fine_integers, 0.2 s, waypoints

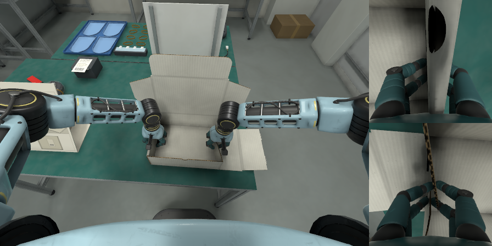R 419 -137 45, 7 0 -100, 0 100 0, 0, tips 18 0 127, 19 17 132, -19 6 128, -19 -11 130. L 442 131 16, 0 7 -100, 9 99 7, 6, tips 19 9 130, 19 -14 128, -19 -13 128, -19 10 129. Base. Head 0 57. Camera 119 -1 660, 55 0 -84, 0 -100 0
41890,-13742,4518,55,30743,29,24,1840,23,12667,1857,1667,13164,-1857,611,12785,-1857,-1066,13010,44199,13149,1578,1343,31365,1168,626,1861,893,13013,1857,-1353,12807,-1857,-1311,12799,-1857,957,12947,0,0,0,0,9932

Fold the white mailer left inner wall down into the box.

41999,-13722,5198,59,30755,-18,1145,1840,-887,12762,1857,2413,13163,-1857,1305,12830,-1857,-1877,13008,44201,13328,1013,1303,31387,1356,314,1860,661,12901,1857,-1296,12851,-1857,-1253,12849,-1857,448,12775,5,-15,-1,-7,9930
